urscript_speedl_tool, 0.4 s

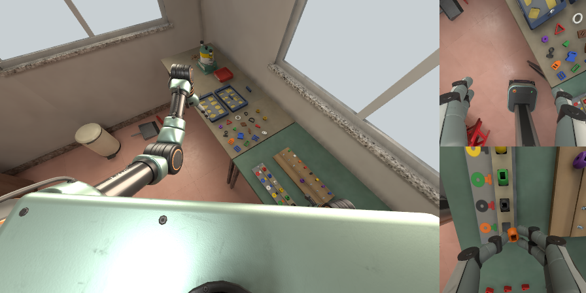R 427 791 48, 4 100 3, 84 -5 54, 11, tips 0 -14 145, 12 14 146, -12 14 146. L -138 591 489, 0 100 0, 100 0 -5, 126, tips 0 75 145, 12 -74 147, -12 -74 147. Base. Camera 853, 0 88 47, 100 0 0

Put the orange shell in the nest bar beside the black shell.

speedl(in_tool([0.004, -0.023, 0.006, 0.00, 0.00, 0.02]), a=5) # right
rq_move(255) # right
set_thumb([0.000, 0.000, 0.000]) # right
set_index([0.000, 0.000, 0.000]) # right
set_middle([0.000, 0.000, 0.000]) # right
speedl(in_tool([0.000, 0.000, 0.000, 0.00, 0.00, 0.00]), a=5) # left
rq_move(0) # left
set_thumb([0.000, 0.000, 0.000]) # left
set_index([0.000, 0.000, 0.000]) # left
set_middle([0.000, 0.000, 0.000]) # left
set_base([0.000, 0.000, 0.000])
